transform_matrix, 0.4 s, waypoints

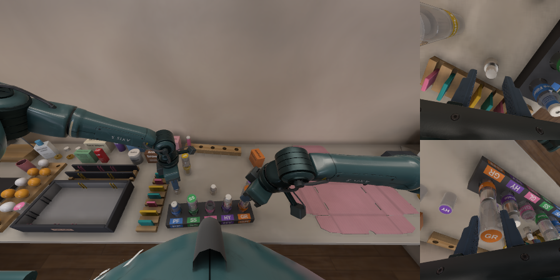R 336 -121 985, 22 23 -95, -75 66 -1, 33. L 423 138 917, 0 1 -100, -95 -31 0, 42. Base. Head 0 41. Camera 113 0 1408, 75 0 -66, 0 -100 0
right matrix: -0.626 -0.750 0.216 0.336 -0.713 0.662 0.231 -0.121 -0.316 -0.010 -0.949 0.985; gripper: 0.033
left matrix: 0.309 -0.951 0.002 0.423 -0.951 -0.309 0.009 0.138 -0.008 -0.005 -1.000 0.917; gripper: 0.042
base: 0.000 0.000 0.000
head: -0.001 0.722

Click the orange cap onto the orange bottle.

right matrix: -0.626 -0.750 0.216 0.337 -0.713 0.662 0.231 -0.121 -0.316 -0.010 -0.949 0.954; gripper: 0.030
left matrix: 0.309 -0.951 0.002 0.423 -0.951 -0.309 0.009 0.139 -0.008 -0.005 -1.000 0.917
